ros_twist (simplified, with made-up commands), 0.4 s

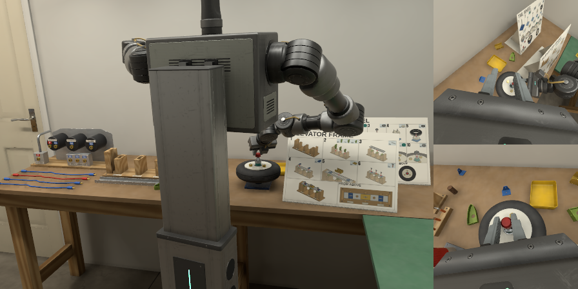R 521 35 956, 62 44 -66, 58 -81 0, 23. L 552 133 1195, 48 -58 -66, -77 -64 0, 34. Base. Camera -989 -513 1444, 86 43 -27, 43 -90 -5

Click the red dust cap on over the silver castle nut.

right_twist: {linear: {x: 0.002, y: 0.000, z: -0.027}, angular: {x: 0.00, y: 0.00, z: 0.00}}
right_gripper: {position: 0.000}
left_twist: {linear: {x: 0.000, y: 0.000, z: 0.000}, angular: {x: 0.00, y: 0.00, z: 0.00}}
left_gripper: {position: 0.034}
cmd_vel: {linear: {x: 0.000, y: 0.000}, angular: {z: 0.000}}
